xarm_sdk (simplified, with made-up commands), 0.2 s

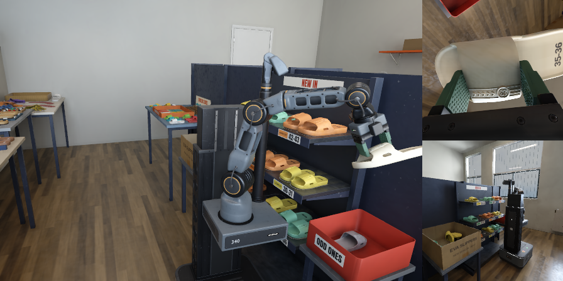R 388 341 1120, 17 41 -89, 15 89 44, 70. Base. Camera 1044 -450 1375, -91 30 -27, 31 95 3
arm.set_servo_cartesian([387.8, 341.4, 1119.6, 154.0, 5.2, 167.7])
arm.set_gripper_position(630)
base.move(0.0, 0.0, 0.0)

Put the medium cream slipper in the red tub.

arm.set_servo_cartesian([377.4, 360.1, 1087.7, 158.9, 9.7, 186.9])
arm.set_gripper_position(546)
